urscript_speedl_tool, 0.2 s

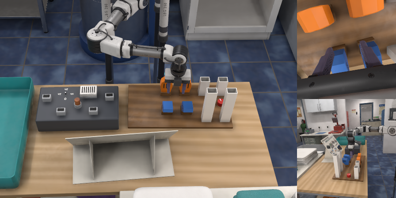R 165 1432 1284, 0 100 0, 100 0 -3, 56. Base. Camera 1541, 2 76 65, 100 -3 0

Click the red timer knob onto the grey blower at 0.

speedl(in_tool([0.015, 0.227, 0.033, 0.00, 0.00, 0.07]), a=5)
rq_move(125)
set_base([0.000, 0.000, 0.00])
